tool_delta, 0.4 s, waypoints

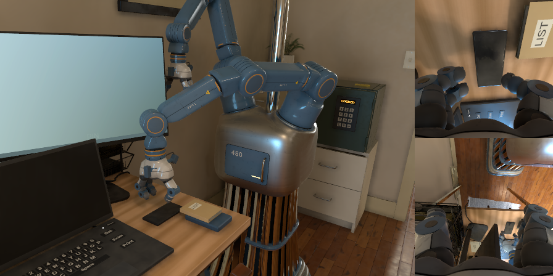R -103 219 1256, 0 100 0, 83 0 -56, 115, tips 0 -72 116, 15 70 117, -15 70 117. L -125 458 892, 7 100 -4, 84 -8 -54, 50, tips 0 37 109, 15 -35 110, -15 -36 111. Camera 519, 1 30 96, 100 -4 0

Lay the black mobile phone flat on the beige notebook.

R500500500 L500498500500500502493t500496497i500505498m500505498
